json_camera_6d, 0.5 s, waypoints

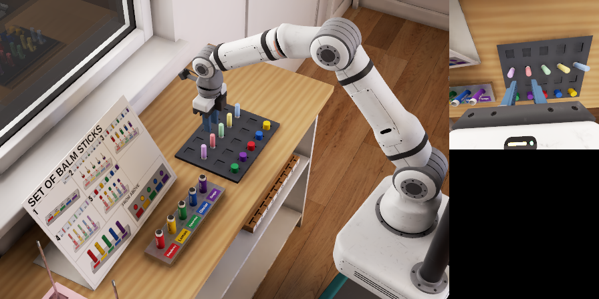R -39 -75 1783, 2 70 71, 49 -63 61, 30. Camera 2148, 0 -70 -72
{"arm": {"position": [-0.039, -0.075, 1.783], "rotation": [-0.870, -0.340, 0.356, 0.492, -0.625, 0.606], "gripper": 0.030}}

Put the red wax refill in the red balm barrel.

{"arm": {"position": [-0.038, -0.058, 1.821], "rotation": [-0.871, -0.343, 0.353, 0.492, -0.628, 0.603], "gripper": 0.030}}
